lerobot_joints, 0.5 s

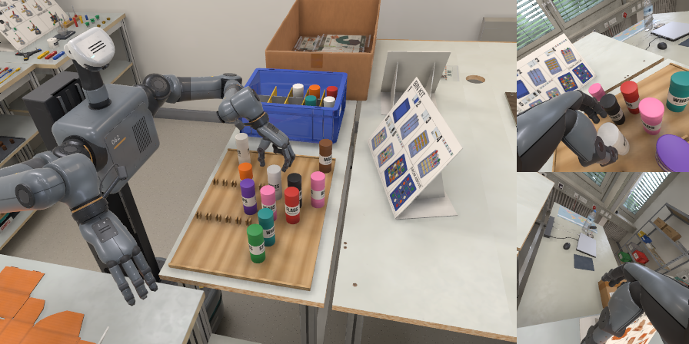R joints 77 119 -58 96 -85 78 -149, 482 -479 1228, -1 1 -100, 87 -49 -1, 96, tips 17 -13 122, 29 106 123, 6 107 125, -18 107 121. L joints 48 60 -39 127 54 -89 77, 551 127 1046, -8 -19 -98, -99 -13 10, 55, tips 16 -11 124, 27 -82 125, 6 -82 124, -13 -40 67. Torso joints 651. Camera 957 -864 1895, -33 70 -63, 93 36 -8
{"right_j1.pos": 77.2, "right_j2.pos": 118.7, "right_j3.pos": -57.6, "right_j4.pos": 96.2, "right_j5.pos": -85.5, "right_j6.pos": 78.0, "right_j7.pos": -149.5, "right_grip.pos": 100, "right_thumb_x.pos": 16.9, "right_thumb_y.pos": -12.7, "right_thumb_z.pos": 121.9, "right_index_x.pos": 29.1, "right_index_y.pos": 106.0, "right_index_z.pos": 123.5, "right_middle_x.pos": 5.6, "right_middle_y.pos": 107.0, "right_middle_z.pos": 124.6, "right_ring_x.pos": -18.0, "right_ring_y.pos": 106.8, "right_ring_z.pos": 121.1, "left_j1.pos": 47.8, "left_j2.pos": 60.1, "left_j3.pos": -39.0, "left_j4.pos": 126.9, "left_j5.pos": 54.1, "left_j6.pos": -89.0, "left_j7.pos": 76.5, "left_grip.pos": 57, "left_thumb_x.pos": 16.4, "left_thumb_y.pos": -10.9, "left_thumb_z.pos": 123.7, "left_index_x.pos": 26.8, "left_index_y.pos": -82.0, "left_index_z.pos": 124.5, "left_middle_x.pos": 5.6, "left_middle_y.pos": -82.2, "left_middle_z.pos": 124.5, "left_ring_x.pos": -13.1, "left_ring_y.pos": -40.3, "left_ring_z.pos": 66.7, "t1.pos": 650.8}

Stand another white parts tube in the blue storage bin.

{"right_j1.pos": 77.4, "right_j2.pos": 118.0, "right_j3.pos": -57.0, "right_j4.pos": 96.3, "right_j5.pos": -86.1, "right_j6.pos": 78.8, "right_j7.pos": -148.8, "right_grip.pos": 100, "right_thumb_x.pos": 16.8, "right_thumb_y.pos": -12.7, "right_thumb_z.pos": 121.9, "right_index_x.pos": 29.1, "right_index_y.pos": 105.9, "right_index_z.pos": 123.5, "right_middle_x.pos": 5.6, "right_middle_y.pos": 107.0, "right_middle_z.pos": 124.6, "right_ring_x.pos": -18.0, "right_ring_y.pos": 106.8, "right_ring_z.pos": 121.1, "left_j1.pos": 45.9, "left_j2.pos": 60.5, "left_j3.pos": -39.4, "left_j4.pos": 126.7, "left_j5.pos": 52.8, "left_j6.pos": -87.1, "left_j7.pos": 76.1, "left_grip.pos": 57, "left_thumb_x.pos": 17.2, "left_thumb_y.pos": -10.5, "left_thumb_z.pos": 123.7, "left_index_x.pos": 27.1, "left_index_y.pos": -82.2, "left_index_z.pos": 124.6, "left_middle_x.pos": 5.6, "left_middle_y.pos": -82.3, "left_middle_z.pos": 124.4, "left_ring_x.pos": -13.2, "left_ring_y.pos": -40.4, "left_ring_z.pos": 66.3, "t1.pos": 650.2}
